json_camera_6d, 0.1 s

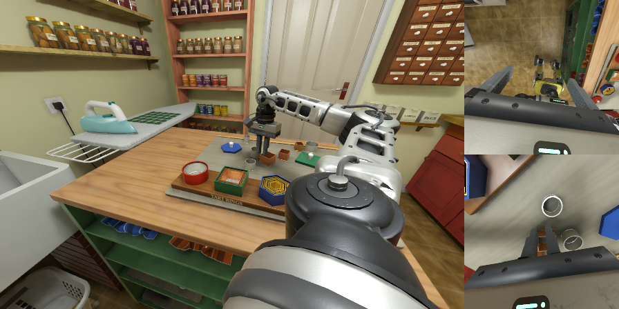R 119 -15 617, 1 87 49, -78 -30 56, 16. L -367 -27 -95, 0 87 50, 51 -43 75, 110. Base. Head -59 30. Camera 386, 0 -87 -49
{"right": {"position": [0.119, -0.015, 0.617], "rotation": [-0.632, 0.383, -0.674, -0.775, -0.302, 0.555], "gripper": 0.016}, "left": {"position": [-0.367, -0.027, -0.095], "rotation": [-0.860, -0.254, 0.442, 0.510, -0.427, 0.747], "gripper": 0.110}, "base": [0.000, 0.000, 0.000], "head": [-1.034, 0.517]}

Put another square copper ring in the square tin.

{"right": {"position": [0.149, -0.022, 0.653], "rotation": [-0.701, 0.356, -0.618, -0.713, -0.333, 0.617], "gripper": 0.016}, "left": {"position": [-0.367, -0.026, -0.095], "rotation": [-0.860, -0.254, 0.443, 0.510, -0.426, 0.747], "gripper": 0.110}, "base": [0.000, 0.000, 0.000], "head": [-1.033, 0.517]}
